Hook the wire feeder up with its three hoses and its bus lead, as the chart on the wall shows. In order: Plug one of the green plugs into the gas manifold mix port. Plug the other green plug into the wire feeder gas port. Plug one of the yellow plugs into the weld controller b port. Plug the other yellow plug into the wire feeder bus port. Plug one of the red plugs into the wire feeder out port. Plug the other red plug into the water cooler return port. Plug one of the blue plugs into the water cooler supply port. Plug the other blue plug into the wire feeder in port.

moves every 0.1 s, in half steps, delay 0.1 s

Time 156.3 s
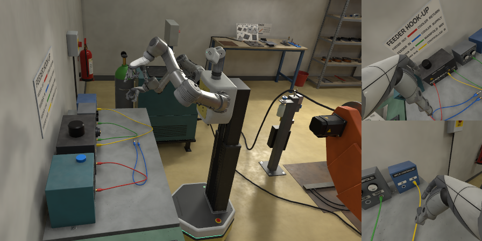C529 R422751767465574443415501553013t516530622i518572623m507546580r489544571e521686841 L452653630500600500597500522073t509510633i517389635m506453582r490457572e523637566

L504528504506500502500t502491501i500508501
L503556510510498503500t502490500i500509500
L503580516514498505500t501491500i500510500
L503598520516498505500t502491498i500510497
L503606522518498505500t502491495i500510494
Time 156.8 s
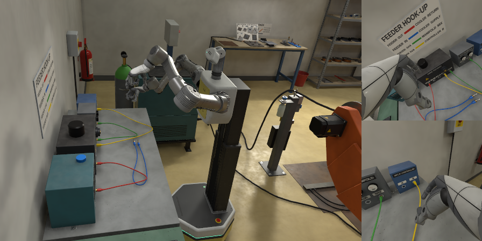C529 R422751767465574443415501553013t516530622i518572623m507546580r489544571e521686841 L451669634497600509597501524050t511495634i516405635m506453580r490457572e523646562

L503610524520496505500t502490492i500510491
L505612524520496507500t503490490i500510491e499572478
L505610524520498507500t502490493i500510494
L505610524520498507500t502490496i501510497
L503610524520496507500i501509499
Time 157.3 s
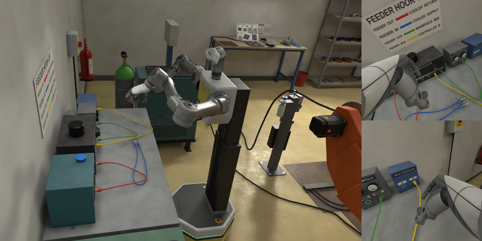C529 R422751767465574443415501553013t516530622i518572623m507546580r489544571e521686841 L451694641492597524596502526027t515480623i517420624m506453580r490457572e523660557

L503612524520496507500t501495500i501505500
L503612524520498507500i500503500
L503612524521498509500t500497500e506610500
L503610524521496509500t499503499i500503499e512612501
L503610524521496509500t500498499i501507498m500500498r500499498e516616507
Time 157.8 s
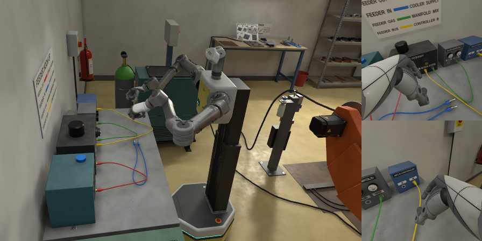C529 R422751767465574443415501553013t516530622i518572623m507546580r489544571e521686841 L451723648485591539596503529017t516473622i517427624m506453580r490457572e522686555

L503614524518498507500t500497500i500501500m501500500r500499500e523620511
L503612524519498509500t500495499i500502499m500500499r500500499e531620516
L503612524521496509500t500498500i499497501m500500501r500500501e539620520
L503612524521496509500e543618526
L503608524519496509500m500500501e548612531
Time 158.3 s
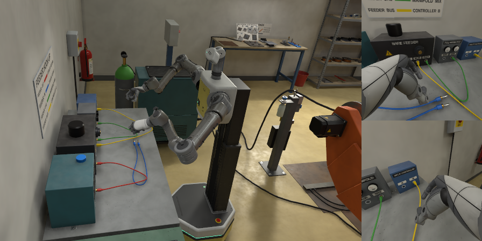C529 R422752767465574443415501553013t516530622i518572623m507546580r489544571e521686841 L451754656478581555595504532014t516471622i518429623m507453580r490456571e531721560

L503602522517496509500i500499500e550602533
L503582516514498507500
L501556510510498505500
L500528504
hold
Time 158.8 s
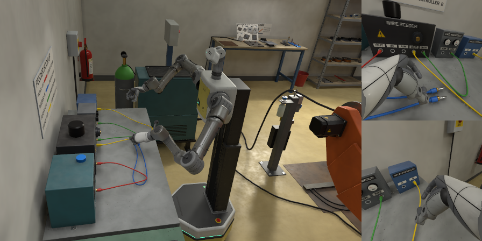C529 R422751767465574443415501553013t516530622i518572623m507546580r489544571e521686841 L451772661473573562594505534014t516471622i518428623m507453580r490456571e540739566

hold
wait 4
L504496498
hold
L502498498
hold
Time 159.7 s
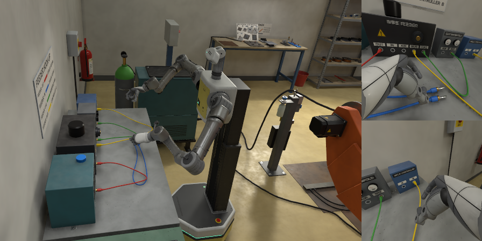C529 R422751767465574443415501553013t516530622i518572623m507546580r489544571e521686841 L451772660473573562594505535014t516471622i518428623m507453580r490456571e540739566

hold
L514518503502502500500
L525540511502506500500
L533558516502508500500e527532513
L529562518500506500500e523532517
L519554519500504502500
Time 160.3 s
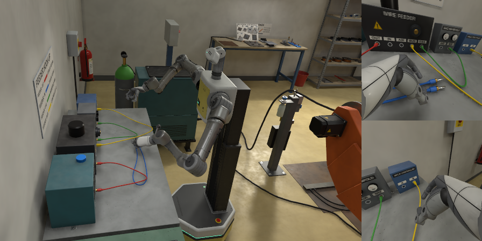C529 R422751767465574443415501553013t516530622i518572623m507546580r489544571e521686841 L456783664476573564595505531014t516471622i518428623m507453580r490456571e545745568

L509540516
L515524511
L525512509
L537504510
L543502512t500501501e518508499
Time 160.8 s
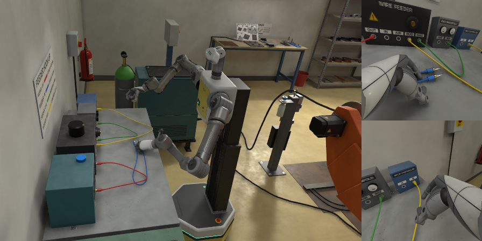C529 R422751767465574443415501553013t516530622i518572623m507546580r489544571e521686841 L460788667476573564595506530013t516469621i518428623m507453580r490456571e549749572

L545500512r500501500e518508499
L539496510t500502501e518506499
L522484505e506498498
L500468498t500502501r499500500
L471466490
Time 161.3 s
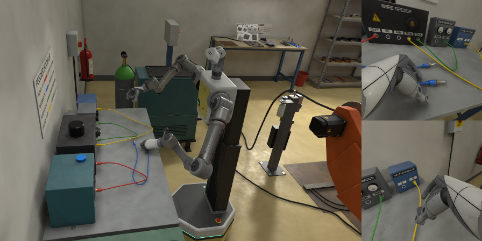C529 R422751767465574443415501553013t516530622i518572623m507546580r489544571e521686841 L467786669476573564595505530014t516471622i518428623m507453580r489457571e553751571

L449474483t500500499
L435482478t500499499
L433484476r501500500e450468493
L441488479500500500500
L455490482
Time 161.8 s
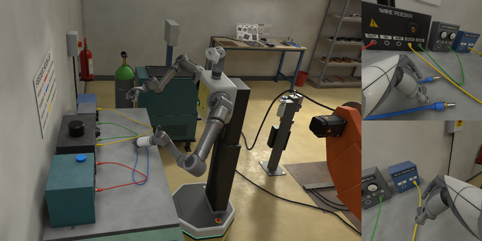C529 R422752767465574443415501553013t516530622i518572623m507546580r489544571e521686841 L453781665476573564595505530014t516471622i518428623m507453580r489457571e544745569

L475492489
hold
hold
hold
hold
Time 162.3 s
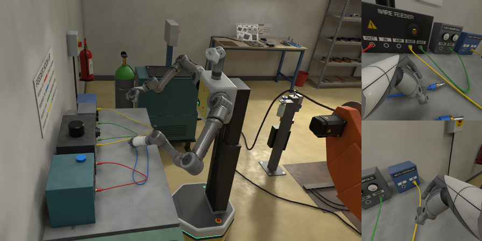C529 R422751767465574443415501553013t516530622i518572623m507546580r489544571e521686841 L448780663476573564595505530014t516471622i518428623m507453580r490457571e540742569

hold
L502500500
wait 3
L495506520
L490514541
L487526549
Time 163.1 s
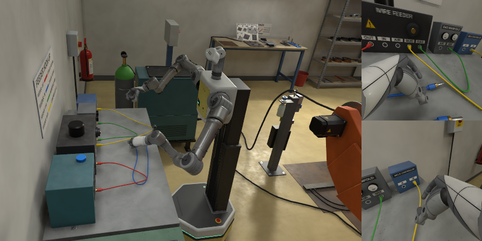C529 R422751767465574443415501553013t516530622i518572623m507546580r489544571e521686841 L447781666476573564595505530014t516471622i518428623m507453580r490457571e539743570

L490532541e480524539
L495530524e489516527
L498520508e497510516
L502510500500500500500e500506508
Le498502504
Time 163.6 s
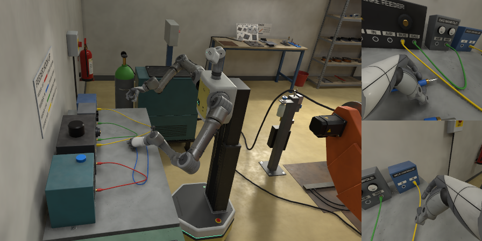C529 R422751767465574443415501553013t516530622i518572623m507546580r489544571e521686841 L445788673476573564595505530014t516471622i518428623m507453580r490457571e536749579

hold
Lt500499500i500501500
Lt500496500i500505500
hold
Li501505500
Lt501496501i501505500
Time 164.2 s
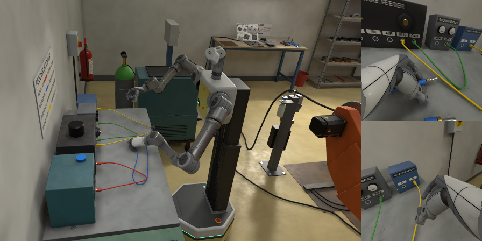C529 R422751767465574443415501553013t516530622i518572623m507546580r489544571e521686841 L445788673476573564595505530008t517467622i518432624m507453580r490457571e536749579

Li501505500
Lt500496500i500505500
Lt500496499i500504499
L502500500t501486495i502513493m500500497r500499498
Lt502481493i504518490r500500497
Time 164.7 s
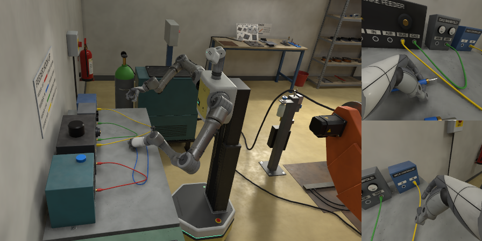C529 R422751767465574443415501553013t516530622i518572623m507546580r489544571e521686841 L445788673476573564595505530004t517465622i519436624m507453580r490457571e536749579

L502496500t501487496i502512494m500500496r500500497
L502476498t501489496i500511495m500500497r500500497
L502456498t501489496m500500497r500500497
L502444498t501488496m500500497r500500497
L502446500t501488496m500500497r500500497
